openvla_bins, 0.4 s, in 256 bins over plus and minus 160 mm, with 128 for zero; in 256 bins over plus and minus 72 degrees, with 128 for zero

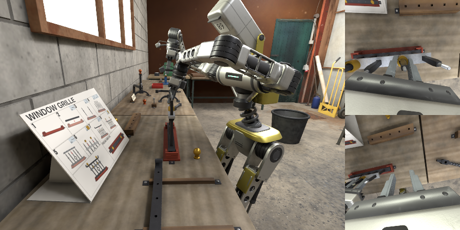R -31 -258 1104, -21 93 29, -4 -30 95, 38. L -9 -73 935, -29 89 36, 26 -29 92, 27. Base. Camera 408, 1 -95 -30

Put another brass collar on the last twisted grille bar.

128 128 128 128 128 128 88 128 127 128 128 128 128 97 128 128 128
